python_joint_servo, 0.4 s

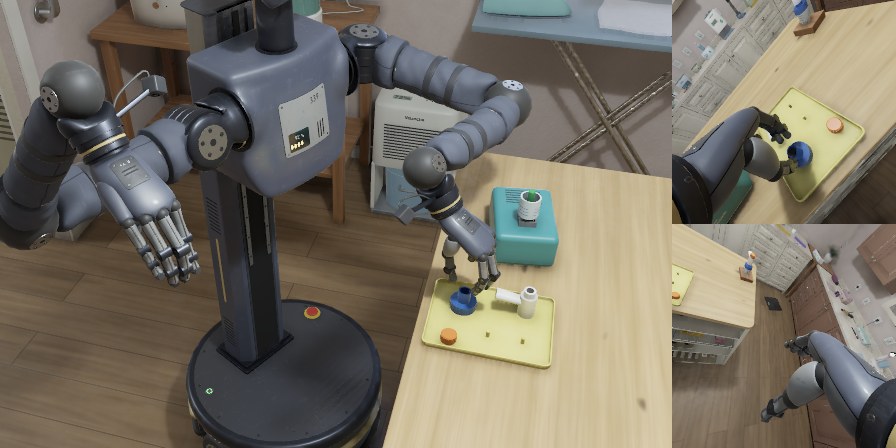R joints 12 90 45 102 94 -109 12, 355 -497 350, 0 0 -100, 100 0 0, 96, tips 15 -12 123, 21 106 124, 4 106 125, -13 107 122, -28 104 102. L joints 85 15 -86 103 49 -98 94, 529 -18 69, 0 0 -100, -99 -17 0, 31, tips 15 -24 125, 24 -70 125, 7 -70 125, -10 -40 66, -21 -39 59. Torso joints 622. Base. Camera 1016 -874 966, -53 57 -62, 73 68 -1
right.servo_j([0.211, 1.566, 0.777, 1.779, 1.640, -1.907, 0.217])
right.gripper.move(0.096)
right.move_thumb(0.015, -0.012, 0.123)
right.move_index(0.021, 0.106, 0.124)
right.move_middle(0.004, 0.106, 0.125)
right.move_ring(-0.013, 0.107, 0.122)
right.move_little(-0.028, 0.104, 0.102)
left.servo_j([1.478, 0.254, -1.495, 1.798, 0.850, -1.708, 1.636])
left.gripper.move(0.031)
left.move_thumb(0.015, -0.024, 0.125)
left.move_index(0.024, -0.070, 0.125)
left.move_middle(0.007, -0.070, 0.125)
left.move_ring(-0.010, -0.040, 0.066)
left.move_little(-0.021, -0.039, 0.059)
torso.move(0.622)
base.move(0.000, 0.000, 0.000)

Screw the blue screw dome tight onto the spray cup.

left.servo_j([1.434, 0.251, -1.526, 1.793, 0.801, -1.681, 1.653])
left.gripper.move(0.030)
left.move_index(0.024, -0.069, 0.125)
left.move_middle(0.007, -0.069, 0.126)
base.move(0.000, 0.000, -0.001)
